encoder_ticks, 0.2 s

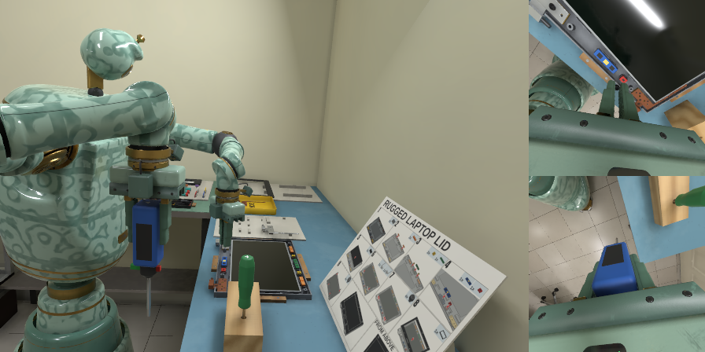R joints 135 81 -110 127 -120 124 -88, 363 -364 247, 0 0 -100, 100 1 0, 42. L joints 92 15 -94 99 -131 103 94, 443 9 89, 1 0 -100, 66 -75 1, 8. Torso joints 286. Base. Camera 572 -924 488, -3 98 -21, 100 5 7
3589,2974,801,3493,688,3455,1050,42,3094,2215,984,3172,559,3225,3114,8,286,0,0,2048

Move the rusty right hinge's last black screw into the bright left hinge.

3591,2973,801,3494,688,3458,1050,32,3085,2276,991,3229,540,3242,3205,7,286,0,0,2048
